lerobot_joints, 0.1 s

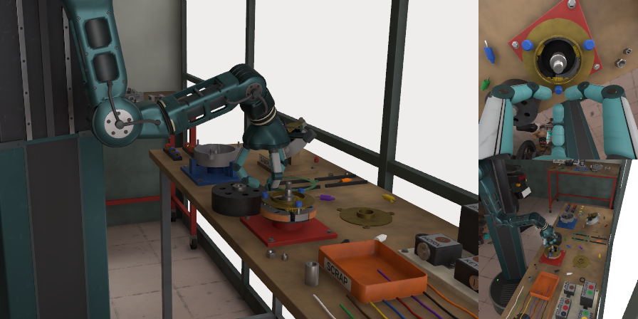R joints -69 2 107 18 -74 152, 181 357 90, 0 0 -100, 13 -99 0, 24, tips 0 -20 136, 18 10 136, -17 10 136. Torso joints 811. Base. Camera 1032 -524 480, -70 66 -26, 68 73 2
{"j1.pos": -69.0, "j2.pos": 2.1, "j3.pos": 107.4, "j4.pos": 18.5, "j5.pos": -73.7, "j6.pos": 152.3, "grip.pos": 16, "thumb_x.pos": 0.0, "thumb_y.pos": -20.4, "thumb_z.pos": 136.3, "index_x.pos": 17.5, "index_y.pos": 10.1, "index_z.pos": 136.3, "middle_x.pos": -17.4, "middle_y.pos": 10.0, "middle_z.pos": 136.2, "t1.pos": 811.1, "forward.pos": 0.0, "left.pos": 0.0, "turn_left.pos": 0.0}

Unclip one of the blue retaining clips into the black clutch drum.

{"j1.pos": -69.0, "j2.pos": 1.4, "j3.pos": 104.9, "j4.pos": 18.8, "j5.pos": -70.6, "j6.pos": 151.2, "grip.pos": 16, "thumb_x.pos": 0.0, "thumb_y.pos": -20.0, "thumb_z.pos": 136.2, "index_x.pos": 17.2, "index_y.pos": 9.9, "index_z.pos": 136.9, "middle_x.pos": -18.4, "middle_y.pos": 10.0, "middle_z.pos": 136.4, "t1.pos": 811.1, "forward.pos": 0.0, "left.pos": 0.0, "turn_left.pos": 0.0}
